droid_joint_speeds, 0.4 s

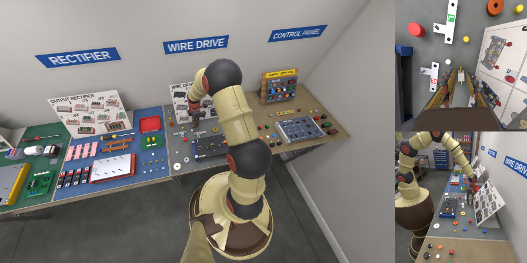R joints -7 26 29 91 0 34 -95, 607 66 886, 0 0 -100, 98 20 0, 30. Torso joints 254. Base. Camera 45 177 1729, 49 -12 -86, -23 -97 0

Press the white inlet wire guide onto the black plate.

[0.00, 0.02, 0.01, -0.01, 0.00, -0.03, 0.00, 0.77, 0.000, 0.000, 0.000, 0.000]
